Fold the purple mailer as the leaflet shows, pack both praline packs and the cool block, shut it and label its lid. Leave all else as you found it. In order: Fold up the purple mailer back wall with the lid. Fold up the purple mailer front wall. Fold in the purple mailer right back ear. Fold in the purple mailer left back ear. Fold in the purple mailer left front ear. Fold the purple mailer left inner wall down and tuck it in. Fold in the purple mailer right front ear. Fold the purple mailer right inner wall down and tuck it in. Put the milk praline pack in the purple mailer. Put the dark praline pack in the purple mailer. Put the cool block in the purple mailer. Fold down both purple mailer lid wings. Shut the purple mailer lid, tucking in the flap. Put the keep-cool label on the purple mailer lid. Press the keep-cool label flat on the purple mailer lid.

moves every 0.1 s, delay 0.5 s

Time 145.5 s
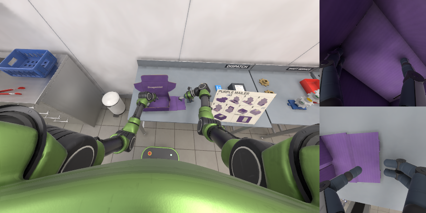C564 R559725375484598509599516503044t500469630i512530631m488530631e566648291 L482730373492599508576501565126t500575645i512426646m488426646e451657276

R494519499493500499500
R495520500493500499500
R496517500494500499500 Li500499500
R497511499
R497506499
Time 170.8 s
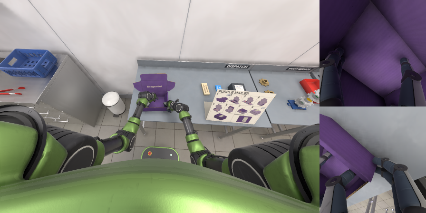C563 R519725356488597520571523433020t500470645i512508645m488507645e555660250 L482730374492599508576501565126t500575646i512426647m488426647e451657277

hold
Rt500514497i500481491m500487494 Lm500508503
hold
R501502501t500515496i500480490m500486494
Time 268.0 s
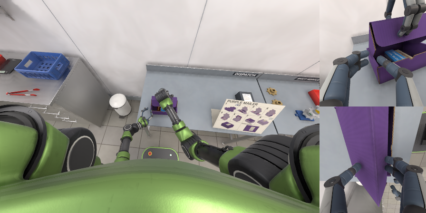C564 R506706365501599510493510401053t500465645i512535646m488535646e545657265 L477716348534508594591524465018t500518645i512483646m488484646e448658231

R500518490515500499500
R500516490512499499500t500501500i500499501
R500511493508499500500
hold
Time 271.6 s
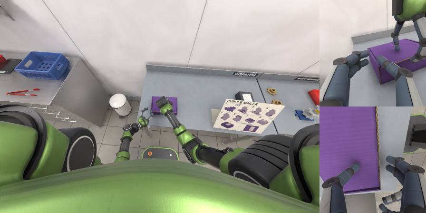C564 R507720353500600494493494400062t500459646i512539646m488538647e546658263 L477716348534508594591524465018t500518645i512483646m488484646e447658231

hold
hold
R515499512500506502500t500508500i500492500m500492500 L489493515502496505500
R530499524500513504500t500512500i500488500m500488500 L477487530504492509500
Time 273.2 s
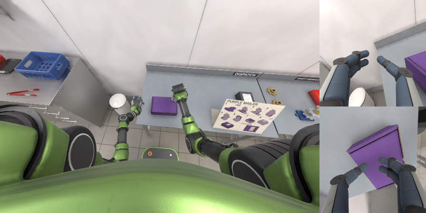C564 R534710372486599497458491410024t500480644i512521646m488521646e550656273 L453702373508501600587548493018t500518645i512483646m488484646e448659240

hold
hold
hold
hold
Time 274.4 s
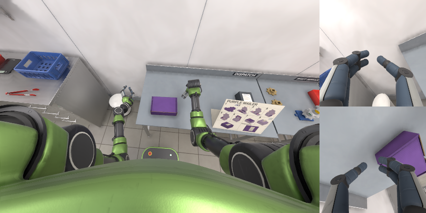C564 R558708381479598504436489424026t500478645i512521646m488521647e557654279 L435687385488488599578560516018t500518645i512483646m488484646e448660246

B506451501
B506446501
B506442501
B507439501
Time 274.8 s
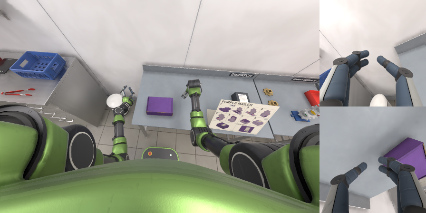C564 R558708381479598504436489424026t500478645i512521646m488521647e555654279 L435687385488488599578560516018t500518645i512483646m488484646e446660246

B508435501
B508432501
B508430501
B509429502
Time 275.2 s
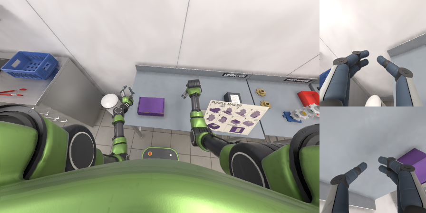C564 R558708381479598504436489424026t500478645i512521646m488521647e554654279 L434687385488489599578560516018t500518645i512483646m488484646e445660246

B509428502
B509427501
B508427501
B508428501
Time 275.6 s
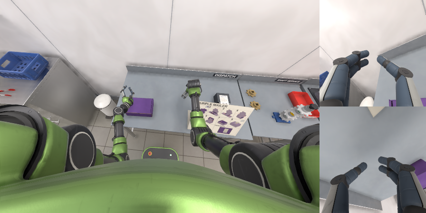C564 R558708381479598504436489424026t500478645i512521646m488521647e553654279 L434687385488488599578560516018t500518645i512483646m488484646e444660246

B508430501
B508432501
B508435501
B507438501
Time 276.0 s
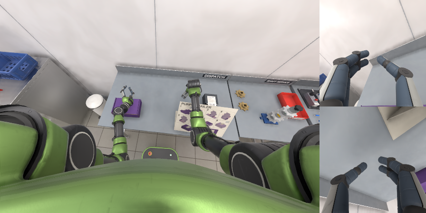C564 R558708381479598504436489424026t500478645i512521646m488521647e553654279 L434687385488488599578561516018t500518645i512483646m488484646e443660246

B507442501
B506446501
B506451501
B505456501
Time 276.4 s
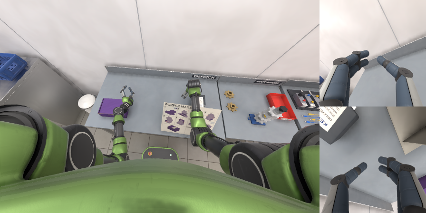C564 R557708381478598504436489424026t500478645i512521646m488521647e552654279 L434686385488488599578561516018t500518645i512483646m488484646e443660246

B505461501
B504467501
B503473500
B502480500
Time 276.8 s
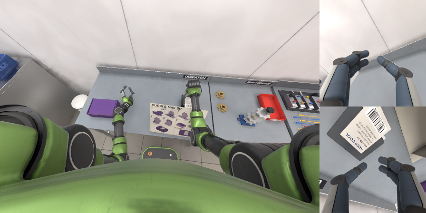C564 R557708381478598504436489424026t500478645i512521646m488521647e553654279 L434686385488488599578561516018t500518645i512483646m488484646e444660246

B501487500
B501493500
hold
hold
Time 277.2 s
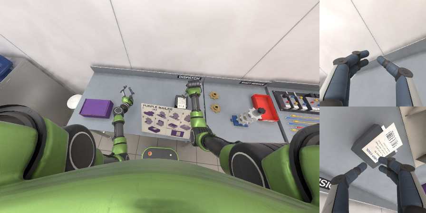C564 R557709381478598504436489424026t500478645i512521646m488521647e554654279 L434686385488488599578561516018t500518645i512483646m488484646e445660246

hold
hold
hold
R502501497499501502500
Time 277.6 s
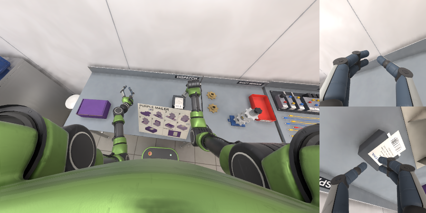C564 R557708381478598504436489424026t500478645i512521646m488521647e555654279 L434686385488488599578561516018t500518645i512483646m488484646e446660246

R508509488493509511500
R515517477487517521500
R520521469482523530500
R520519466480526534500
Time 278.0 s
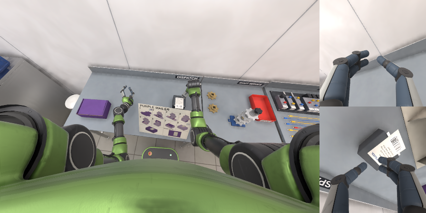C564 R558708381479598504436489424026t500478645i512521646m488521647e557654279 L434687385488488599578560516018t500518645i512483646m488484646e448660246

R518513465480527536500
R516508466481527536500
R513505467482526536500
R509504469483526537500
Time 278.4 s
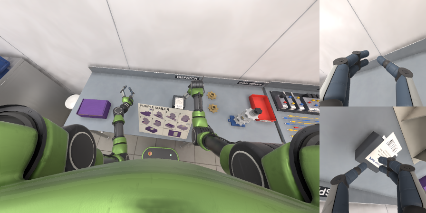C564 R560712377466594499431474433026t500478645i512521646m488521647e558654279 L434687385488488599578561516018t500518645i512483646m488484646e447660246

R505504471484527537500
R502506473485528537500
R499511476486530536500
R494516479487531535500
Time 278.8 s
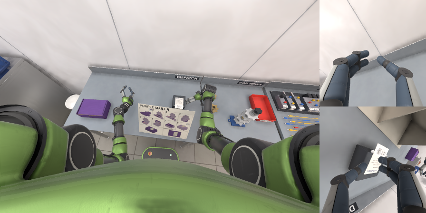C564 R565716366431572497434435464026t500478645i512521646m488521647e565653279 L434686385488488599578561516018t500518645i512483646m488484646e447660246

R485522483488531531500
R478526487489528527500
R481520492492520518500
hold
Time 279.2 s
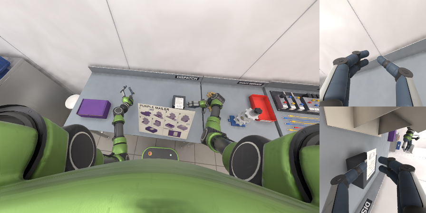C564 R566717357408538512461408494026t500478645i512521646m488521647e571653277 L434686385488488599578561516018t500518645i512483646m488484646e447660246

hold
R499501499
hold
hold
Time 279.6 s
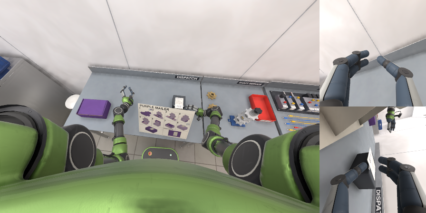C564 R561724353409509540497401514026t500478645i512521646m488521647e572655272 L434686385488488599578561516018t500518645i512483646m488484646e447660246

R493500502
R487500504
R482500506
R480501507
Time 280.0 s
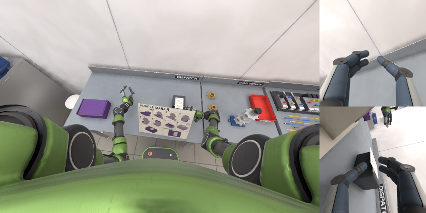C564 R559726353411505546503401517026t500478645i512521646m488521647e572655270 L434687385488488599578561516018t500518645i512483646m488484646e447660246

R477501510
R474501512
R477500511
R483500507
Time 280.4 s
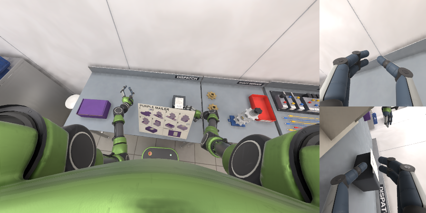C564 R557726354411506546502401517026t500478645i512521646m488521647e571655271 L434686385488488599578561516018t500518645i512483646m488484646e447660246

R490500503
R496500501
hold
Rt500504500i500497500m500496500
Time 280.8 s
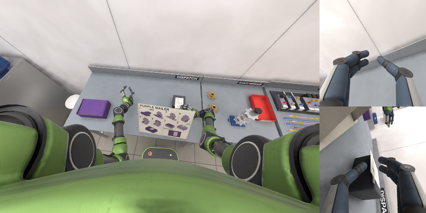C564 R550726357411506545502401517026t500478645i512521646m488521647e569655272 L434687385488488599578561516018t500518645i512483646m488484646e447660246

Rt500505500i500496500m500495500
Ri500496500m500495500
Rt500505500i500496500m500495500
Rt500505500i500496500m500495500
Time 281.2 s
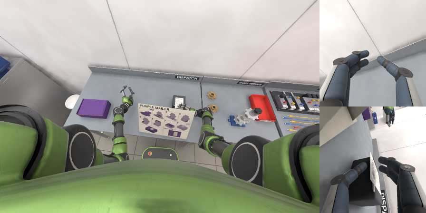C564 R546727359411506546502401517026t500478645i512521646m488521647e568655272 L434686385488488599578561516018t500518645i512483646m488484646e447660246

Rt500505500i500496500m500495500
Rt500505500i500496500m500495500
Rt500505500i500496500m500495500
Rt500505500i500496500m500495500
Rt500505500i500496500m500495500
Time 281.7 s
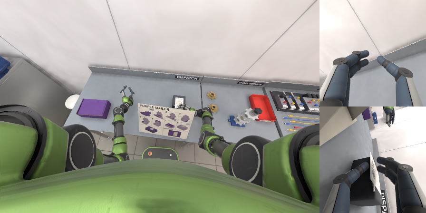C564 R546727359411506546502401517016t500483645i512517646m488516647e568655273 L434687385488488599578561516018t500518645i512483646m488484646e447660246

Rt500504500i500495500m500495500
Rm500499499
Ri500495500
Rt500503498i500499499m500495498
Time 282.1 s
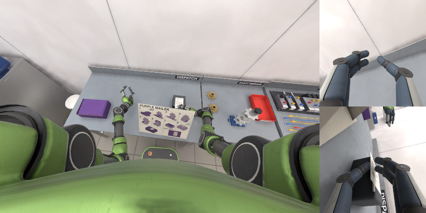C564 R546727359411506546502401517005t500489645i512513646m488510647e568655273 L434687385488488599578561516018t500518645i512483646m488484646e447660246

Rt500506497i500497498m500492497
Rt500509495i500495497m500490496
Rt500509496
Rm500491497
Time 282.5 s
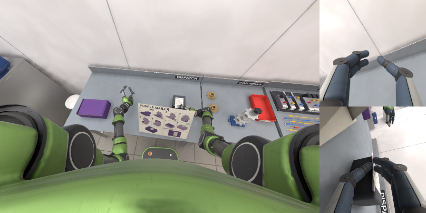C564 R547726359411506546502401517000t500493646i512508647m488509648e568655273 L434686385488488599578561516018t500518645i512483646m488484646e447660246

hold
hold
R500496499
R500493499
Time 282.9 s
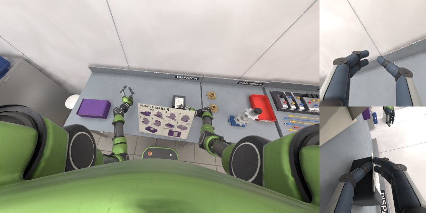C564 R547726359411506546502401517000t500493645i512508646m488508647e568655273 L434687385488488599578561516018t500518645i512483646m488484646e447660246

R500491499i500494498
R500490498
R500484498
R500477497
R500472497
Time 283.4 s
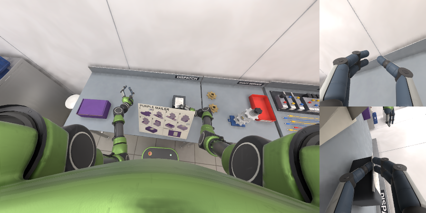C564 R546726359411506546502401517000t500494645i512508646m488507647e568655272 L434687385488488599578561516018t500518645i512483646m488484646e447660246

R499470497
R499470497
R499471497
R499479497
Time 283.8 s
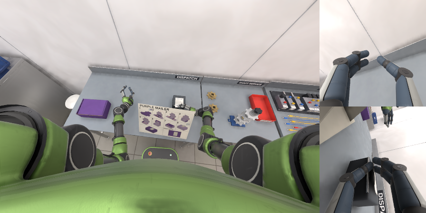C564 R547722359411506546502401517000t500494645i512508646m488507647e567656270 L434687385488488599578561516018t500518645i512483646m488484646e447660246

hold
R500495499
hold
hold
